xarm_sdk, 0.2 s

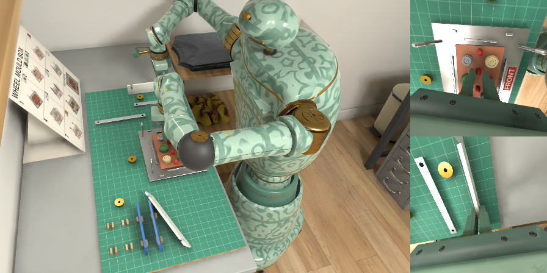R 392 -338 47, 0 0 -100, 0 -100 0, 5. L 426 -19 54, 1 0 -100, -98 17 -1, 18. Base. Camera 598 775 867, -25 -67 -70, -95 29 6
right.set_servo_cartesian([392.2, -338.4, 46.6, 180.0, 0.0, -0.2])
right.set_gripper_position(38)
left.set_servo_cartesian([425.8, -19.2, 54.1, -179.5, -0.1, -100.0])
left.set_gripper_position(139)
base.move(0.0, 0.0, 0.0)

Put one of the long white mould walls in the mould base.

right.set_servo_cartesian([392.6, -338.5, 45.9, 179.9, 0.0, -0.2])
right.set_gripper_position(0)
left.set_servo_cartesian([426.8, 0.4, 63.6, -179.5, -0.1, -98.0])
left.set_gripper_position(185)
base.move(0.1, 0.2, 0.0)
